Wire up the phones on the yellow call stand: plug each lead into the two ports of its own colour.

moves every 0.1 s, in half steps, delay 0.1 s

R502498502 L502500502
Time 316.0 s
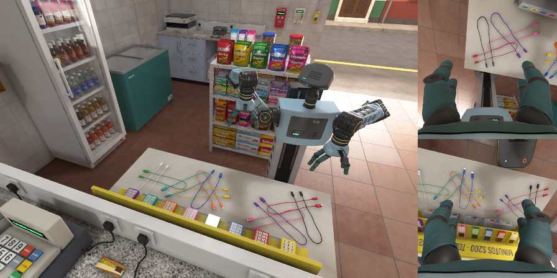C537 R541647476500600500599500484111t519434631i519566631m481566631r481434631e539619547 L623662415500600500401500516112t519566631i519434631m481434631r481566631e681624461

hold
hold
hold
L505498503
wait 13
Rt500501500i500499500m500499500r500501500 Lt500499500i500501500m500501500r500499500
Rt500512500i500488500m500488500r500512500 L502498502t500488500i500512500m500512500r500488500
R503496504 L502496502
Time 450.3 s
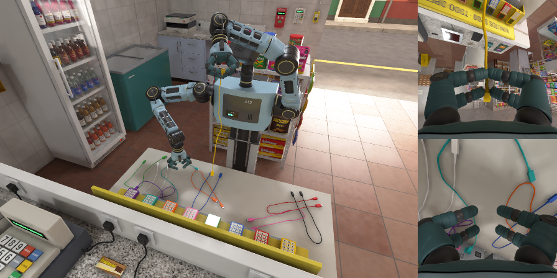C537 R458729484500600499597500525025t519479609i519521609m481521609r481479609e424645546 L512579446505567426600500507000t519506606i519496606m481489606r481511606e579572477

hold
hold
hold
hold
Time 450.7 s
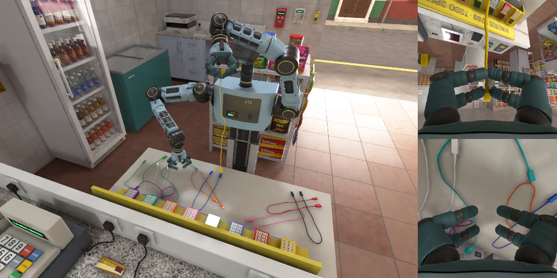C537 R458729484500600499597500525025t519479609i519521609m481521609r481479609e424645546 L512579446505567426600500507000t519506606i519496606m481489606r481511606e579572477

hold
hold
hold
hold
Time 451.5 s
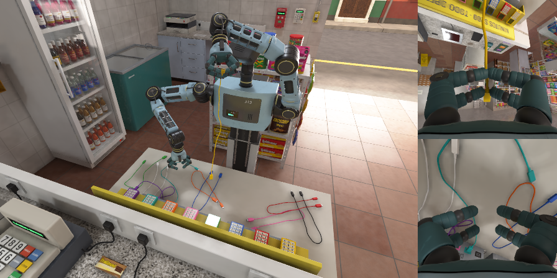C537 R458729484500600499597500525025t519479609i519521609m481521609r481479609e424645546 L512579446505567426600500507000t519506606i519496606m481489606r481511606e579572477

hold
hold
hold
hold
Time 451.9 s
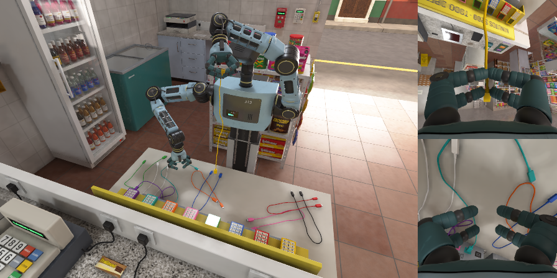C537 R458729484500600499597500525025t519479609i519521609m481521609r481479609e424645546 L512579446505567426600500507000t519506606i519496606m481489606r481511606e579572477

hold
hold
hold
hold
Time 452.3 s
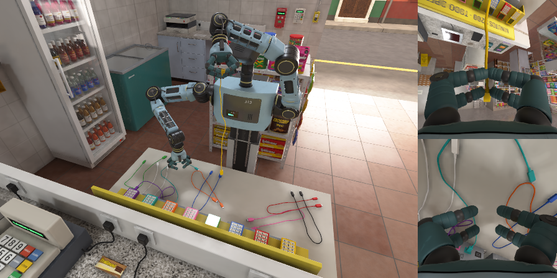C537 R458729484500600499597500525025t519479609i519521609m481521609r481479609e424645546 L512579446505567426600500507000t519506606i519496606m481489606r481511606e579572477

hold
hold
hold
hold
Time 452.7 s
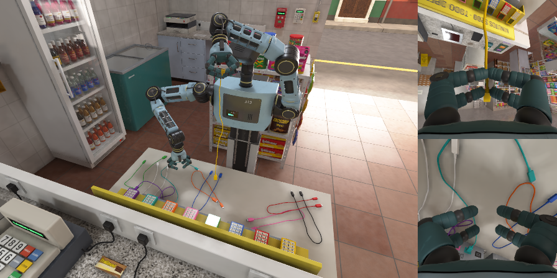C537 R458729484500600499597500525025t519479609i519521609m481521609r481479609e424645546 L512579446505567426600500507000t519506606i519496606m481489606r481511606e579572477

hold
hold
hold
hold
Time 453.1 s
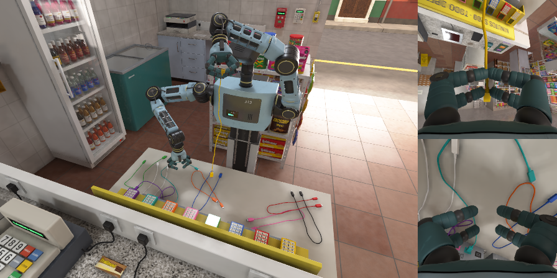C537 R458729484500600499597500525025t519479609i519521609m481521609r481479609e424645546 L512579446505567426600500507000t519506606i519496606m481489606r481511606e579572477

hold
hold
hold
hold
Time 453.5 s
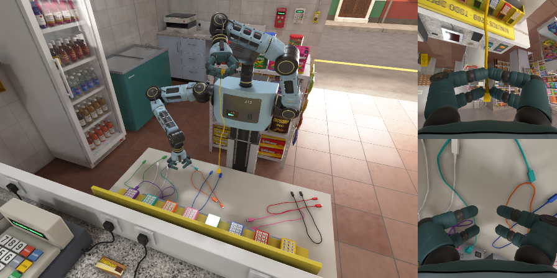C537 R458729484500600499597500525025t519479609i519521609m481521609r481479609e424645546 L512579446505567426600500507000t519506606i519496606m481489606r481511606e579572477

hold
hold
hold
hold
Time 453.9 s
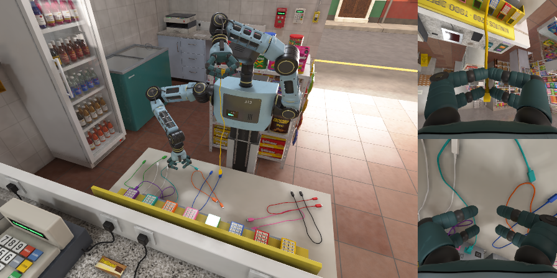C537 R458729484500600499597500525025t519479609i519521609m481521609r481479609e424645546 L512579446505567426600500507000t519506606i519496606m481489606r481511606e579572477

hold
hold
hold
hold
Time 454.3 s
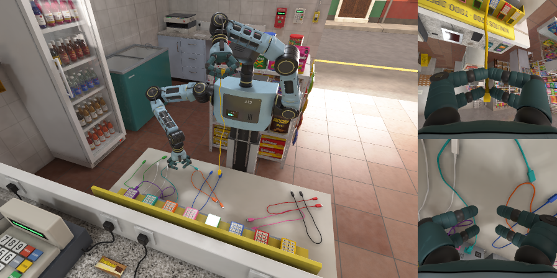C537 R458729484500600499597500525025t519479609i519521609m481521609r481479609e424645546 L512579446505567426600500507000t519506606i519496606m481489606r481511606e579572477

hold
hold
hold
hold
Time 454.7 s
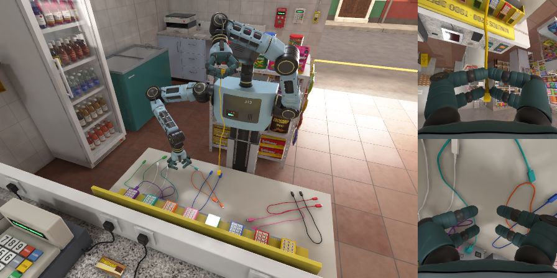C537 R458729484500600499597500525025t519479609i519521609m481521609r481479609e424645546 L512579446505567426600500507000t519506606i519496606m481489606r481511606e579572477

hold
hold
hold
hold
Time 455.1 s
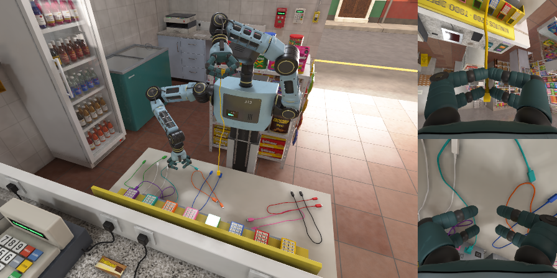C537 R458729484500600499597500525025t519479609i519521609m481521609r481479609e424645546 L512579446505567426600500507000t519506606i519496606m481489606r481511606e579572477

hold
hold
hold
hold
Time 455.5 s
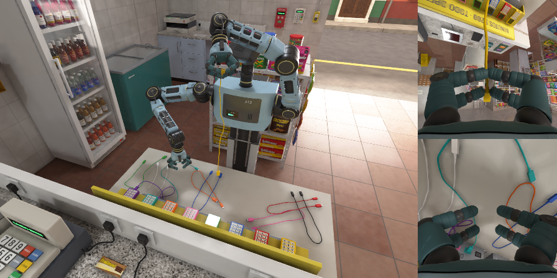C537 R458729484500600499597500525025t519479609i519521609m481521609r481479609e424645546 L512579446505567426600500507000t519506606i519496606m481489606r481511606e579572477

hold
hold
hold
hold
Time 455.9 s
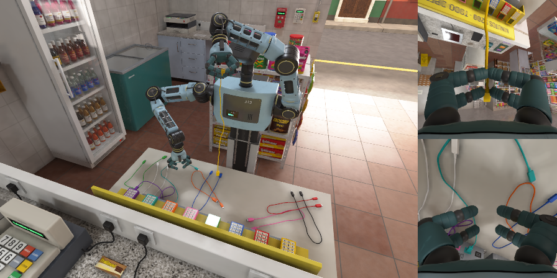C537 R458729484500600499597500525025t519479609i519521609m481521609r481479609e424645546 L512579446505567426600500507000t519505606i519496606m481489606r481511606e579572477

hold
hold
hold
L521502502500498500500
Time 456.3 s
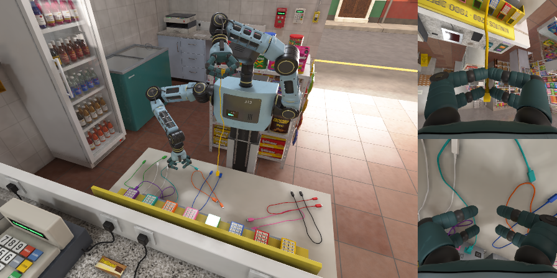C537 R458729484500600499597500525025t519479609i519521609m481521609r481479609e424645546 L512579446505567426600500507000t519505606i519496606m481489606r481511606e579572477

L539508503500494500500
L565512502500490500500
L586518503500488500500
L604522503500484500500e584488483
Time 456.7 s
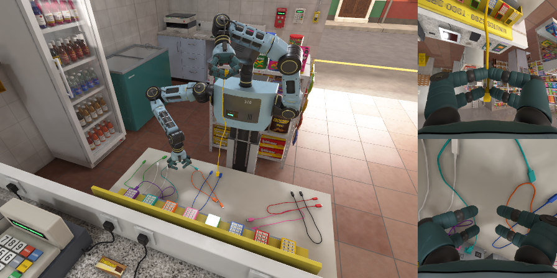C537 R458729484500600499597500525025t519479609i519521609m481521609r481479609e424645546 L518580446507567426600500510000t519505606i519496606m481489606r481511606e587571474

L614524504500482500500e594490491
L613524504502482500500e592492502
L600522504502484500500e582496505
L580516504502488500500e564500507
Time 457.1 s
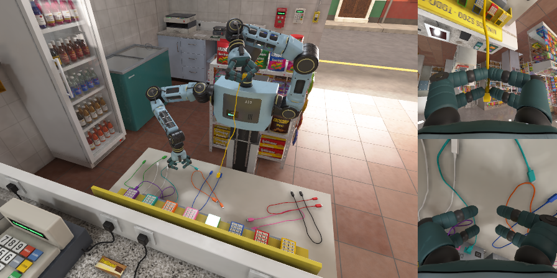C537 R458729484500600499597500525025t519479609i519521609m481521609r481479609e424645546 L535584446513566426598500518000t519505606i519496606m481489606r481511606e602569473

L560512503502490500500e546500506
L537506503
L521502502
hold
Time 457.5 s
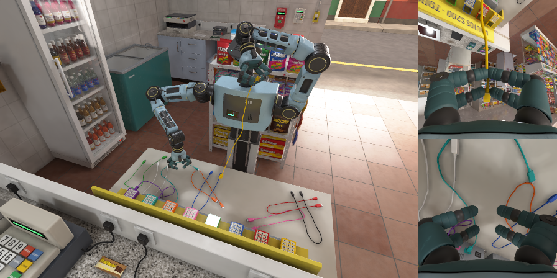C537 R458729484500600499597500525025t519479609i519521609m481521609r481479609e424645546 L544586447517567428597500523000t519505606i519496606m481489606r481511606e608569474

L506500501
hold
hold
hold
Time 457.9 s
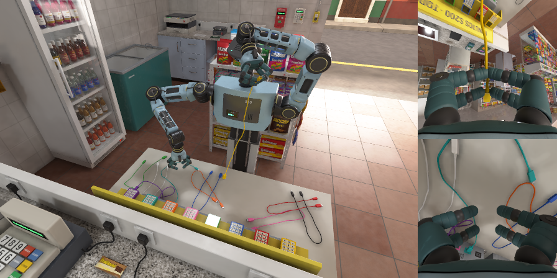C537 R458729484500600499597500525025t519479609i519521609m481521609r481479609e424645546 L545587446517567428597500524000t519505606i519496606m481489606r481511606e608570474

hold
hold
hold
hold
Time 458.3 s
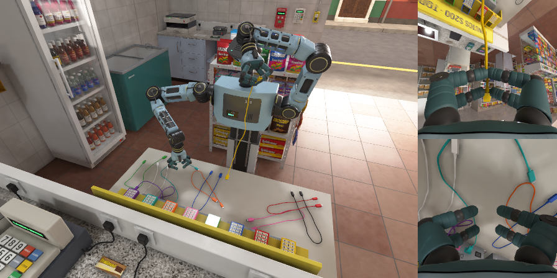C537 R458729484500600499597500525025t519479609i519521609m481521609r481479609e424645546 L545587446518567428597500524000t519505606i519496606m481489606r481511606e608570474

hold
hold
hold
L506526499
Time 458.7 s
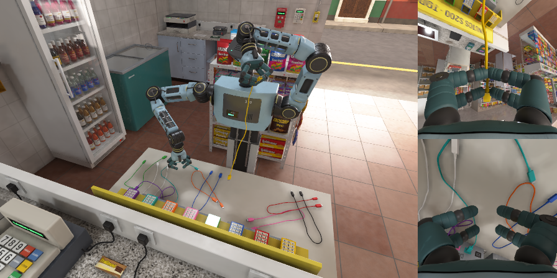C537 R458729484500600499597500525025t519479609i519521609m481521609r481479609e424645546 L545587446518567428597500524000t519505606i519496606m481489606r481511606e608570474

L508558497
L512602488502500502500e522512474
L519638480506500501500e528518464
L530668464511500502500e537528448
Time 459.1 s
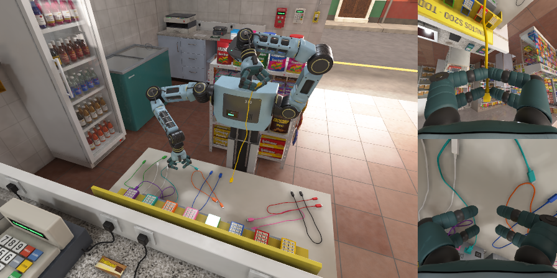C537 R458729484500600499597500525025t519479609i519521609m481521609r481479609e424645546 L546597445517567428597500524000t519505606i519496606m481489606r481511606e611571470

L539688448517502503500e542540431
L546692429523506506500e554556417
L551688413532510508500e567574409
L557678398538512509500e581592408
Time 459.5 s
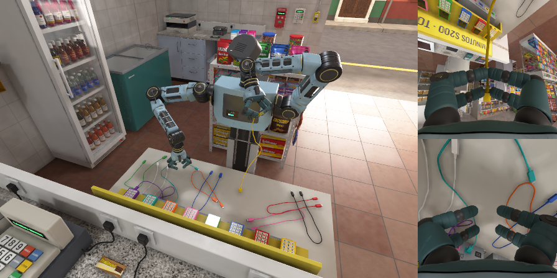C537 R458729484500600499597500525025t519479609i519521609m481521609r481479609e424645546 L551627436515573434598500522000t519505606i519496606m481489606r481511606e619579458

L564672391542514509500e591610417
L574668393542518507500e600624435
L584668401544520506500e607642452
L594670414541524505500e610664470
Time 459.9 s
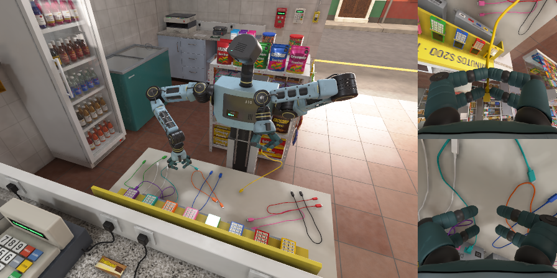C537 R458729484500600499597500525025t519479609i519521609m481521609r481479609e424645546 L559652421508586449599500516000t519505606i519496606m481489606r481511606e630592448

L599674419541528503500e599666488
L601680421539538501500e578648504
L599682417538548497500e550616507
L590684413534554496500e515584493
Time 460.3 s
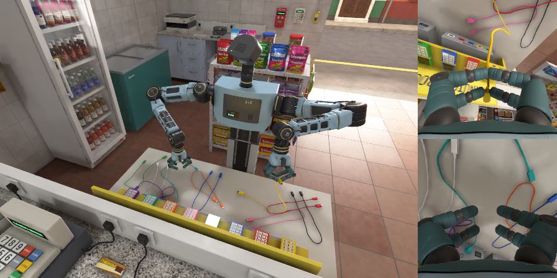C537 R458729484500600499597500525025t519479609i519521609m481521609r481479609e424645547 L575684406499597474600500497000t519505606i519496606m481489606r481511606e648622445

L579682408529554493500e482572471
L557672408521540494500e455556453
L535656414511526496500e439552446
L516622430e441538454
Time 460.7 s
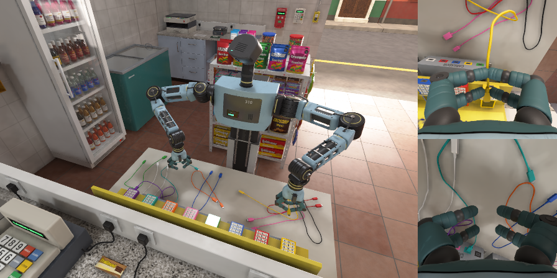C537 R458729484500600499597500525025t519479609i519521609m481521609r481479609e424645546 L586714392497600492595501470000t519505606i519496606m481489606r481511606e643632439

L503584447
L498546468
L499522482
L500508490
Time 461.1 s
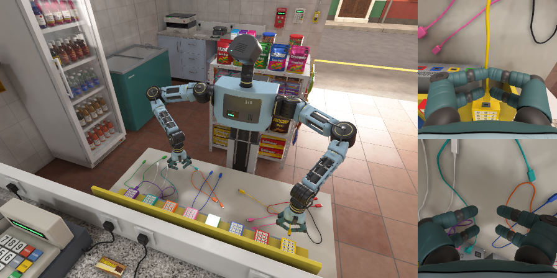C537 R458729484500600499597500525025t519479609i519521609m481521609r481479609e424645547 L587727384497600494594501467000t519505606i519496606m481489606r481511606e638636435

L499502496
hold
hold
hold
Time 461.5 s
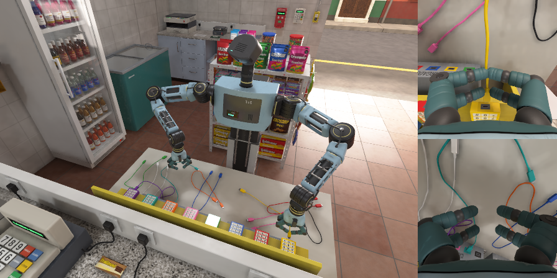C537 R458729484500600499597500525025t519479609i519521609m481521609r481479609e424645547 L587729383497600493594500467000t519505606i519496606m481489606r481511606e637637434

hold
hold
hold
L500498500
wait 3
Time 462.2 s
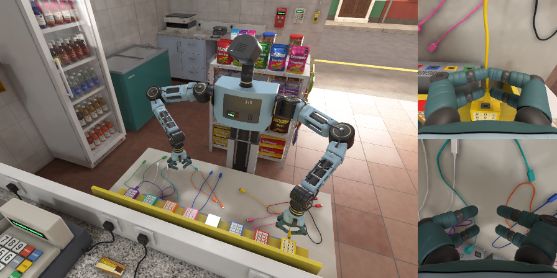C537 R458729484500600499597500525025t519479609i519521609m481521609r481479609e424645547 L587728383497600492594500467000t519505606i519496606m481489606r481511606e636636434

L498496500
L495494497502502500500
L493494495
L493496493
L494498491
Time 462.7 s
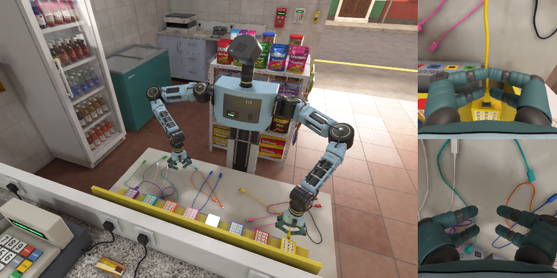C537 R458729484500600499597500525025t519479609i519521609m481521609r481479609e424645547 L586728382497600493594500466000t519505606i519496606m481489606r481511606e635637433

L496498489
L496498487
L496498487
L493498485
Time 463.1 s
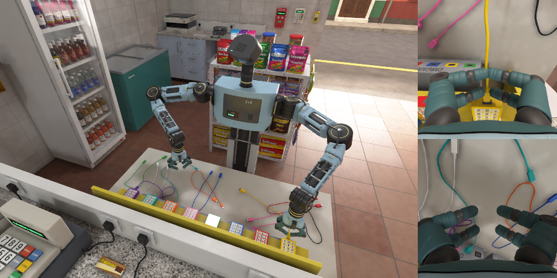C537 R458729484500600499597500525025t519479609i519521609m481521609r481479609e424645547 L585728380497600494594500466000t519505606i519496606m481489606r481511606e634637433

L492500481
hold
hold
hold
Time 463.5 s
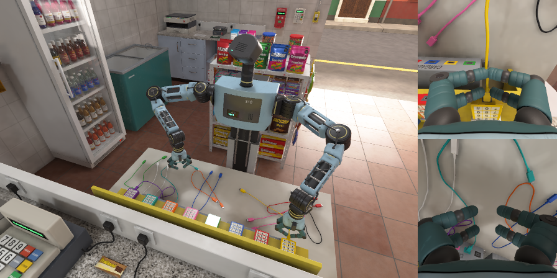C537 R458729484500600499597500525025t519479609i519521609m481521609r481479609e424646546 L585728379497600493594500466000t519505606i519496606m481489606r481511606e632637432

hold
L498498498
L500498502t500487489
L501498504t500492493i500513487m500516486r500484486
Lt500502500i500500498m500505497r500495497
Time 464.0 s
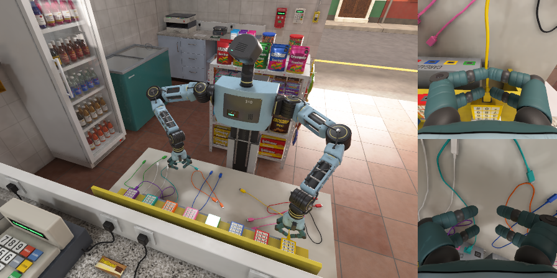C537 R458729484500600499597500525025t519479609i519521609m481521609r481479609e424645546 L585728379497600493594500466000t519505606i519496606m481489606r481511607e633637432

Lt500510503i500489503m500496502r500504502
Lt500511503i500487503m500494502r500506502
Lt500510503i500487503m500494502r500505502
Lt500505501i500493501r500504502
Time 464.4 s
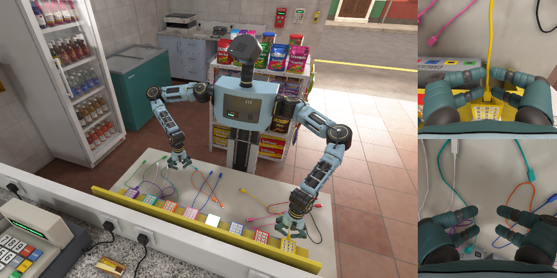C537 R458729484500600499597500525025t519479609i519521609m481521609r481479609e424645546 L585728379497600493594500466012t519515609i519486608m481485608r481515608e633637432

Lt500501500i500498500m500499501r500501501
Li500501500
hold
Lt500499500
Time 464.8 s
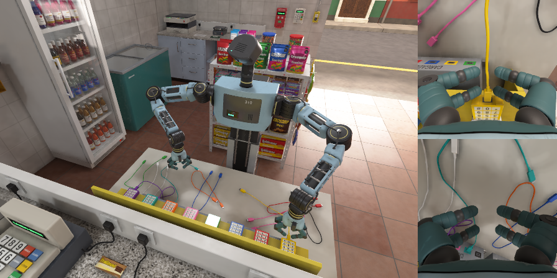C537 R458729484500600499597500525025t519479609i519521609m481521609r481479609e424645547 L585728379497600493594500466019t519517609i519482609m481483609r481517609e633637432

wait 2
L501476504t500504500i500496500m500496500r500504500
L496452511500502498500
L486430537500514498500
L472426568500532500500e532464521
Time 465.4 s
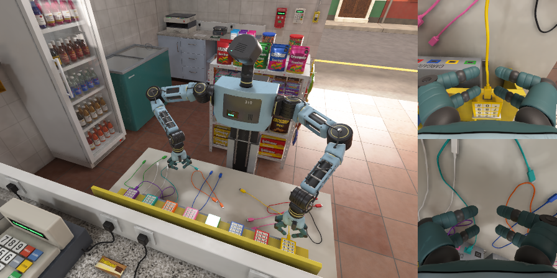C537 R458729484500600499597500525025t519479609i519521609m481521609r481479609e424645547 L584724380498600493594500465024t519520609i519480609m481480609r481520610e635635433

L458444603502554500500
L446466628504570497500
L441486643504584497500
L437494646504594497500
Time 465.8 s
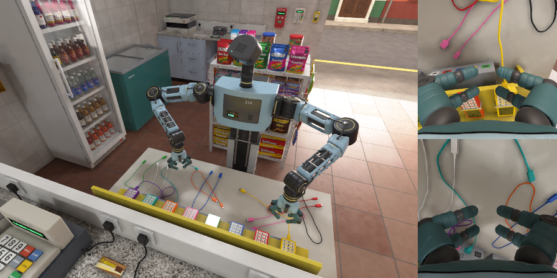C537 R458729484500600499597500525025t519479609i519521609m481521609r481479609e424646547 L579715393497600494583499444025t519521609i519479609m481479609r481521610e639631436

L435498646504600497500
L433498644504604497500e468494481
L431500645503606495500e454490472
L430504643503608495500e432488463
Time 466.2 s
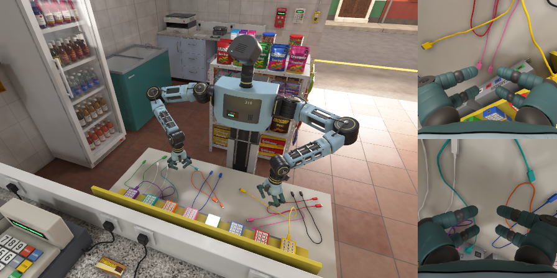C537 R458729484500600499597500525025t519479609i519521609m481521609r481479610e424646547 L567715419496600497536498407025t519521609i519479609m481479609r481521610e637630434

L436526640503606495500
L442552630503602495500
L457590611502596498500
L474618590502586498500
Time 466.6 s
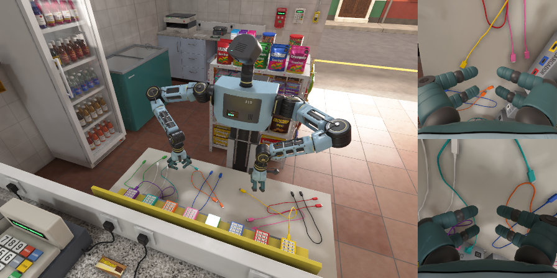C537 R458729484500600499597500525025t519479609i519521609m481521609r481479609e424645546 L557718438499600499486499401025t519521609i519479609m481479609r481521610e627630429

L488632569500572500500e428588487
L496630556500554500500e446592496
L500606543500534502500e466582504
L502578532e483568509
